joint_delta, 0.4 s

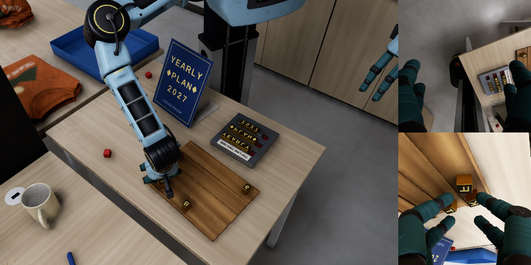R joints 80 78 -121 88 -82 72 -74, 285 -470 61, -41 7 -91, -17 -99 0, 28, tips 18 -22 131, 19 22 131, -19 21 131, -19 -22 131. L joints 93 16 -78 77 -90 103 -29, 511 38 361, 0 0 -100, 0 -100 0, 112, tips 19 66 131, 19 -66 131, -19 -66 131, -19 66 131. Torso joints 745. Base. Camera 811 -626 836, -59 32 -75, 47 88 0

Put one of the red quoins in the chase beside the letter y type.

R470473493473504467479501t500500499i500500500m500499500r500500500 L500500500500500500500500 B500500500
